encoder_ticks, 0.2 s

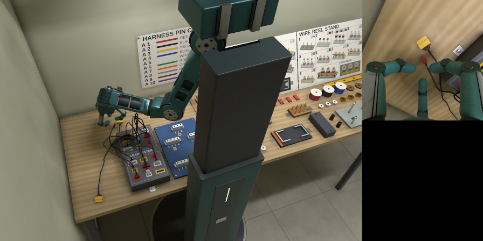R joints -56 13 82 -37 -70 -127, 377 299 839, 7 -7 -99, -99 -11 -7, 29, tips 0 -23 136, 20 12 135, -20 12 135. Torso joints 767. Base. Camera -630 386 1924, 61 -26 -75, -38 -93 2
1415,2192,2983,1630,1254,600,29,0,-23,136,20,12,135,-20,12,135,767,0,0,2048

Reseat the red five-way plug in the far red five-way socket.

1386,2267,2820,1530,1201,749,18,0,-18,133,13,8,131,-13,8,131,767,0,0,2048
